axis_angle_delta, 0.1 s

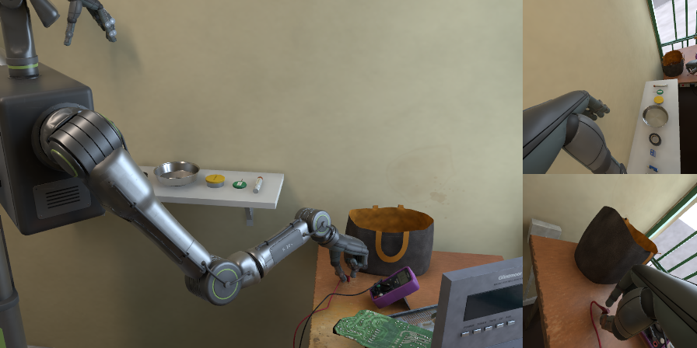R 771 -327 29, 9 -8 -99, 98 -14 10, 6, tips 18 38 148, 18 73 150, 8 52 89, -12 48 79, -26 47 71. L 338 368 661, 0 0 -100, -100 0 0, 114, tips 18 13 147, 25 -124 148, 5 -124 149, -15 -125 145, -33 -123 122. Camera -230 -1247 889, 55 74 -38, 80 -60 0

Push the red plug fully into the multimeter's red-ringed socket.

right position: 0.0 0.0 0.0; gripper: 0.4; thumb: 0.0 0.3 0.0; index: 0.0 -0.4 0.0; middle: 0.0 0.1 -0.1; ring: 0.0 0.0 0.0; little: 0.0 0.0 0.0
left position: 0.0 0.0 0.0; rotation: 0.34 0.90 -0.28 0.1
